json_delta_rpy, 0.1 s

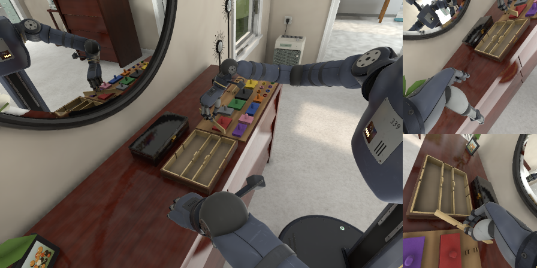R 590 -307 870, 1 -2 -100, 75 66 0, 1, tips 15 39 125, 24 55 126, 6 56 125, -10 42 56, -22 42 51. L 539 226 951, 0 0 -100, -77 64 0, 96, tips 15 12 123, 21 -106 124, 4 -106 125, -13 -107 122, -28 -104 102. Base. Camera 443 475 1461, 19 -73 -65, -98 -18 -9

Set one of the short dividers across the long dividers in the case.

{"right": {"position": {"x": 3.4, "y": 24.4, "z": -0.7}, "rotation": {"roll": 0.1, "pitch": -0.1, "yaw": 3.5}, "grip": 0.00}}
